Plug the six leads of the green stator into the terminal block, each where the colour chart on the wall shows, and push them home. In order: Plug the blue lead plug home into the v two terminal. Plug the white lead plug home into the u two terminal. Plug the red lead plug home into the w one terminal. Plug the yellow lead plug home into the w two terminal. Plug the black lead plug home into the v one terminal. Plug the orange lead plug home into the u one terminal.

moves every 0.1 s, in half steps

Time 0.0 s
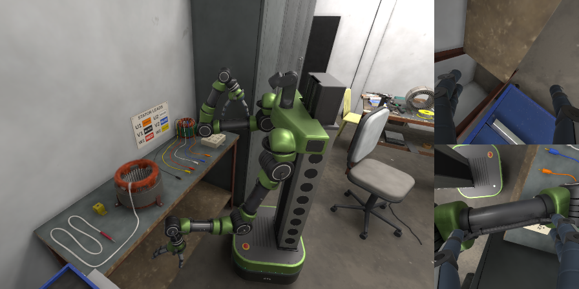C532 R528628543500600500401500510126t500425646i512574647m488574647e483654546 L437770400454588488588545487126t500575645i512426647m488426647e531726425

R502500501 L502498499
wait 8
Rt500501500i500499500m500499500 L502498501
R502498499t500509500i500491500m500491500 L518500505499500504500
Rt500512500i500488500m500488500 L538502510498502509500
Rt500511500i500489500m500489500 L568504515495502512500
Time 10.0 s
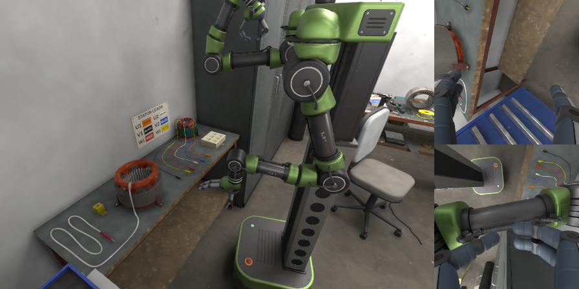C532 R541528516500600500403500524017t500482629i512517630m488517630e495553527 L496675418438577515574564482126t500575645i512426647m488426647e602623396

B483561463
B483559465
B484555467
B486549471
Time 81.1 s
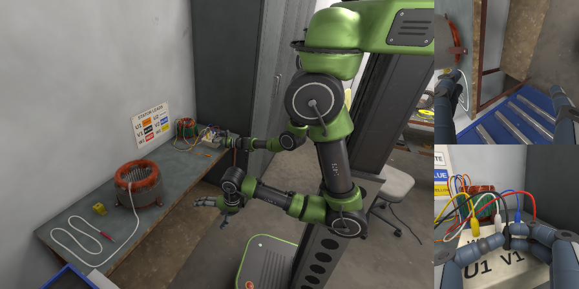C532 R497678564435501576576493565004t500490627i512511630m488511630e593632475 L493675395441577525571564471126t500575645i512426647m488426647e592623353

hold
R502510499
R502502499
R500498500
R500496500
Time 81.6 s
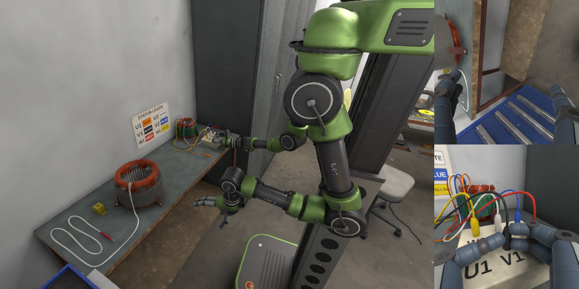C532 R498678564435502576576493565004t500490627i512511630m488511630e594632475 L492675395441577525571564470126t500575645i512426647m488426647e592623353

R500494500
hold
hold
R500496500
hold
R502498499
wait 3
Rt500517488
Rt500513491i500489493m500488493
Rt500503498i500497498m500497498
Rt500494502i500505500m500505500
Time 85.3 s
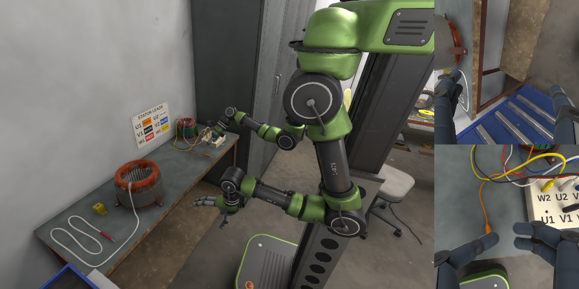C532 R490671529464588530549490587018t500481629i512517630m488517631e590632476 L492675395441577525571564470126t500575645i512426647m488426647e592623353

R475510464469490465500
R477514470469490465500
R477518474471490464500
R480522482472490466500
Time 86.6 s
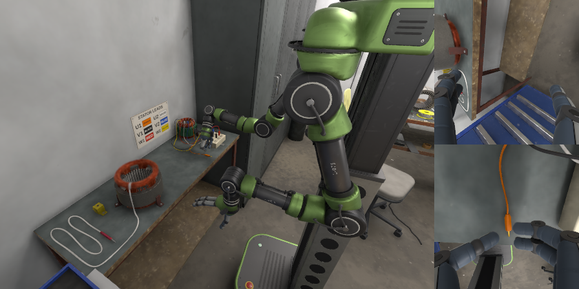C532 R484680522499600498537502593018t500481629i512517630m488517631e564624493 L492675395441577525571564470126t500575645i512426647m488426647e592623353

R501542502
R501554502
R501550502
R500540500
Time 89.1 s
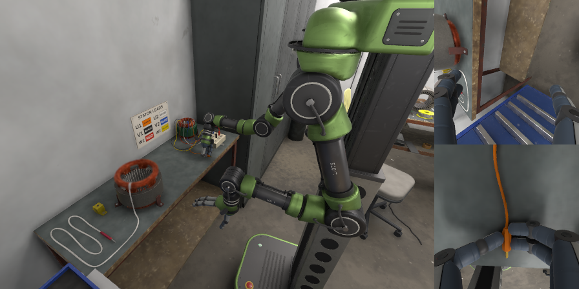C532 R484693522499600498538502593006t500488628i512511630m488511630e563623493 L492675395441577525571564470126t500575645i512426647m488426647e592623353

hold
hold
R503486501
R503472501501500502500
R504460502505502508500
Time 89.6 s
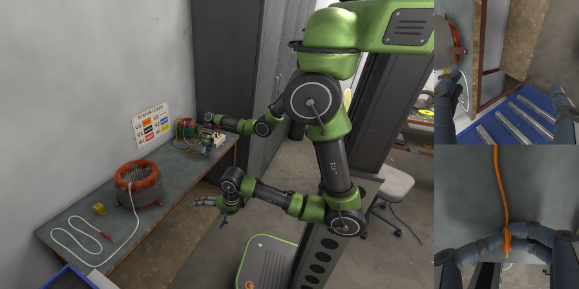C532 R484690522498600498537502593006t500488628i512511630m488511630e563623493 L492675395441577525571564470126t500575645i512426647m488426647e592623353

R507456503513504518500
R510452508520508525500
R512448511526508531500
R514450515527510533500
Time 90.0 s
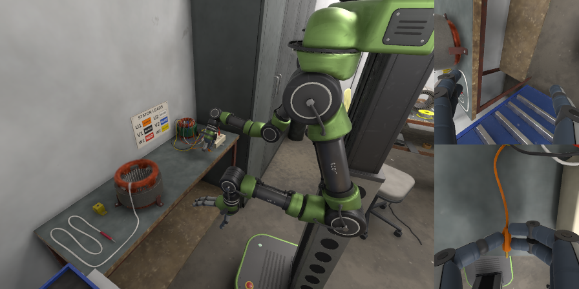C532 R485682524483598511541497591006t500488628i512511630m488511630e572628488 L492675395441577525571564470126t500575645i512426647m488426647e592623353

R516452518528510534500
R516456523528510534500
R519460526528508534500
R520464528527508533500
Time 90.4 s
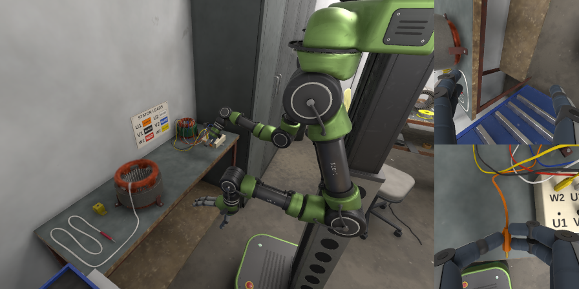C532 R487674529465589528548491587006t500488628i512511630m488511630e584631480 L492675395441577525571564470126t500575645i512426647m488426647e592623353

R519466531527508533500
R517470532528510534500
R518474533528510534500
R518480533528510534500
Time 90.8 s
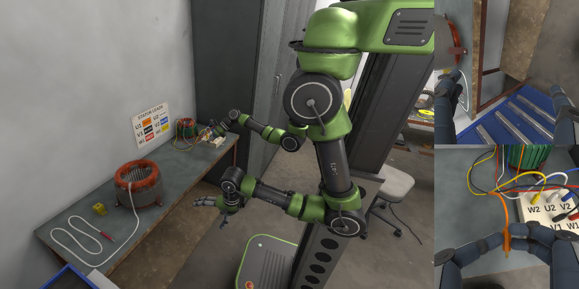C532 R490669535450574544555488583006t500488628i512511630m488511630e594632473 L492675395441577525571564470126t500575645i512426647m488426647e592623353

R518482536528510534500
R518488536528510534500
R515490535528508534500
R515496535528508534500
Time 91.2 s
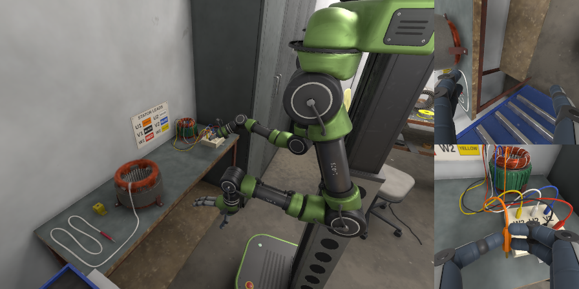C532 R492666542439554558562487577006t500488628i512511630m488511630e601632467 L492675395441577525571564470126t500575645i512426647m488426647e592623353

R512498535528510534500
R509502534528510534500
R508508532528510534500
R505512530528510534500
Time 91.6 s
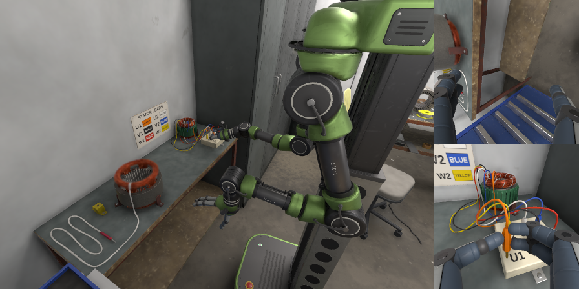C532 R493667548434530569569488571006t500488628i512511630m488511630e604632464 L492675395441577525571564470126t500575645i512426647m488426647e592623353

R502516529527510533500
R500518526526510531500
R499518522523508526500
R497518518516506518500
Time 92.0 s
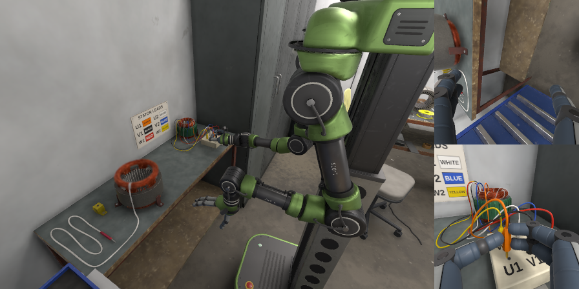C532 R493669553435508575575491566006t500488628i512511630m488511630e601632467 L492675395441577525571564470126t500575645i512426647m488426647e592623353

R496516517509504511500
R496510509
R498504504
hold
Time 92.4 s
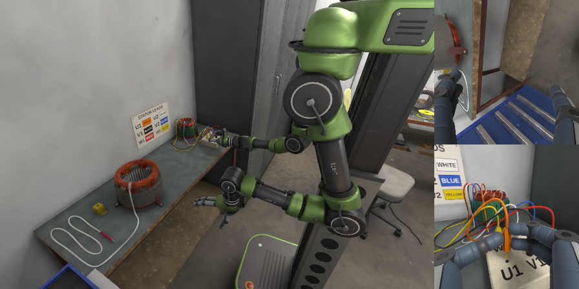C532 R492671555436504576576492564006t500488628i512511630m488511630e599632469 L492675395441577525571564470126t500575645i512426647m488426647e592623353

hold
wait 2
R500502500503500501500
R501506502
R501510502
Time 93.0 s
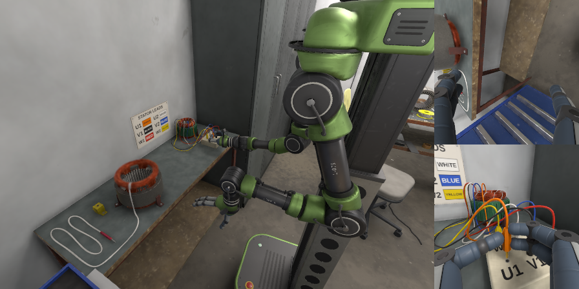C532 R492672555436503576576491564006t500488628i512511630m488511630e598632470 L492675395441577525571564470126t500575645i512426647m488426647e592623353

R503512501
R502514499
R502514499
hold
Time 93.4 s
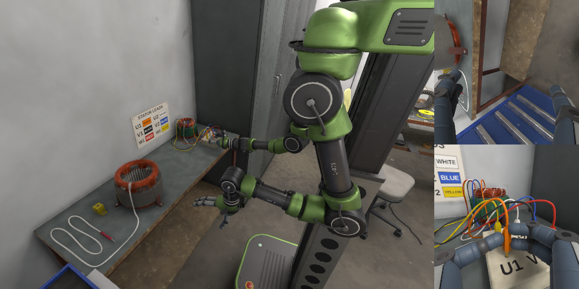C532 R492674555436502576576491564006t500488628i512511630m488511630e597632471 L492675395441577525571564470126t500575645i512426647m488426647e592623353

R502506499
R502504499500500500500
hold
hold
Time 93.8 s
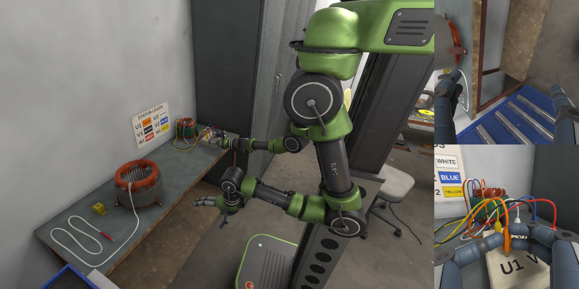C532 R492675555436502576576491564006t500488628i512511630m488511630e597632471 L492675395441577525571564470126t500575645i512426647m488426647e592623353

R502510499t500509495i500492495m500492495
R502516499t500515490i500487492m500487492
R502522499t500517488i500485491m500485491
R502522499
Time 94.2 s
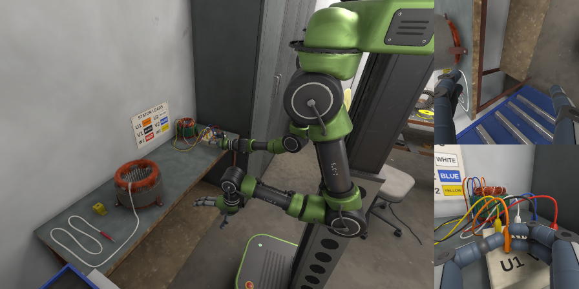C532 R492676555436502576576491564004t500489627i512510629m488511629e596632472 L492675395441577525571564470126t500575645i512426647m488426647e592623353

R502524499t500517488
R503528498t500517488
R503528498
hold
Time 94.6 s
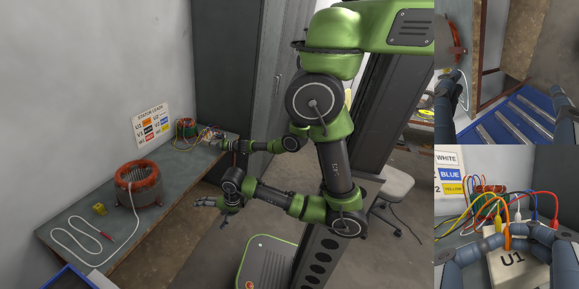C532 R492678555435501576576491564004t500490627i512511630m488511630e595632473 L493675395441577525571564471126t500575645i512426647m488426647e592623353

hold
hold
R501510502
R501502502
R501498502
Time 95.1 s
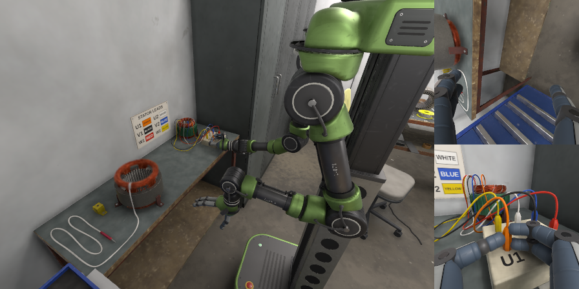C532 R492678555435502576576491564004t500490627i512511630m488511630e596633472 L493675395441577525571564471126t500575645i512426647m488426647e592623353

R501494502
hold
hold
hold
Rt500516488
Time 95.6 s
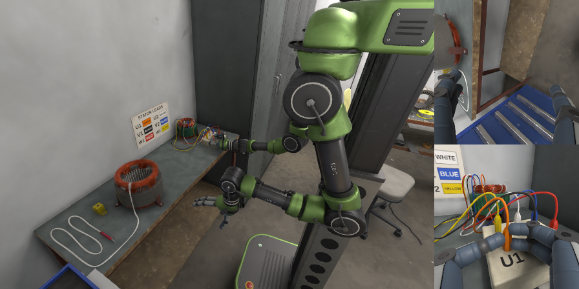C532 R492677555436502576576491564004t500490627i512511630m488511630e596633472 L492675395441577525571564470126t500575645i512426647m488426647e592623353

Rt500511492i500490494m500490494
Rt500501499i500499499m500499499
Rt500493502i500506501m500505501
Rt500493503i500507501m500507501
Rt500493503i500507501m500507501
Ri500503500m500504500
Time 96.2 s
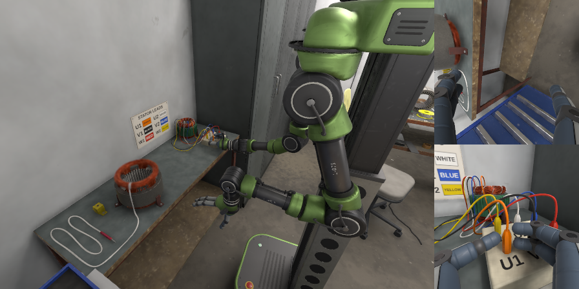C532 R492677555436502576576491564017t500483630i512516630m488516631e596632472 L492675395441577525571564470126t500575645i512426647m488426647e592623353

Rt500499500i500501500m500501500
R502500496
R509496488m500499500
R520492476
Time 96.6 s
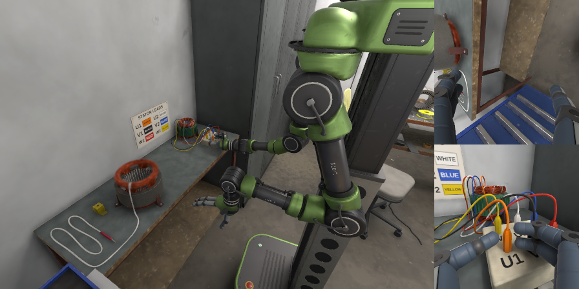C532 R493676554436502576576491564019t500481630i512518630m488517631e597632471 L492675395441577525571564470126t500575645i512426647m488426647e592623353

R536482459
R546470445
R554456439
R554446439
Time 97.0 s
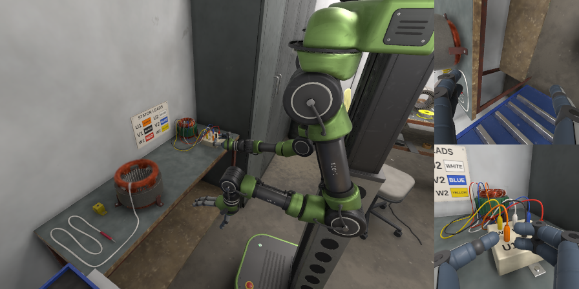C532 R501671545436503576576491564019t500481630i512518630m488517631e606632463 L492675395441577525571564470126t500575645i512426647m488426647e592623353

R544446449
R531456462
R518472480
hold
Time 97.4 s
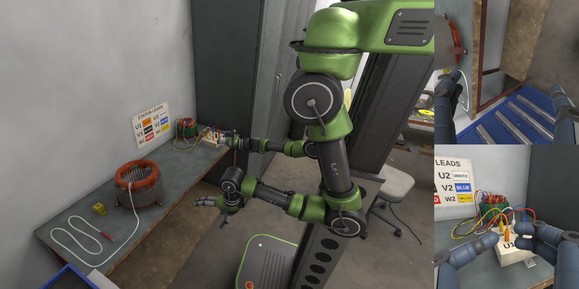C532 R506664539436503576576491564019t500481630i512518630m488517631e615629455 L492675395441577525571564470126t500575645i512426647m488426647e592623353

hold
hold
hold
R500498500
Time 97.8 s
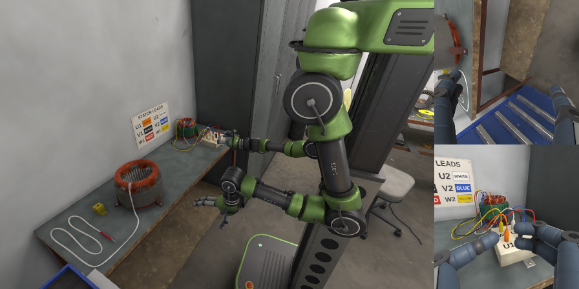C532 R506664539436502576576491564019t500481630i512518630m488517631e615629454 L492675395441577525571564470126t500575645i512426647m488426647e592623353

hold
hold
hold
hold
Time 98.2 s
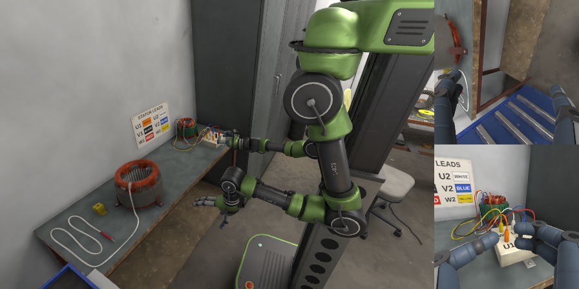C532 R506664539436502576576491564019t500481630i512518630m488517631e615629455 L492675395441577525571564470126t500575645i512426647m488426647e592623353

done
